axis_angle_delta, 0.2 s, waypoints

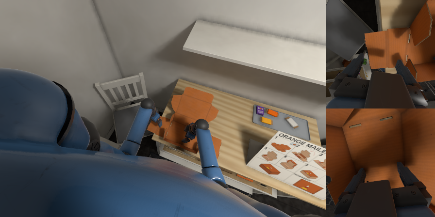R 417 -18 18, 1 24 -97, 100 -2 0, 93. L 411 218 61, 4 -11 -99, -28 -96 10, 94. Base. Camera 87 24 900, 46 18 -87, 37 -93 0

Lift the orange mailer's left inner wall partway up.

right position: -0.1 0.0 -1.2; rotation: 0.58 0.81 0.10 0.2; gripper: 9.4
left position: 0.6 0.5 -2.6; rotation: 0.30 0.35 0.89 9.6
base: 0.0 0.0 0.0
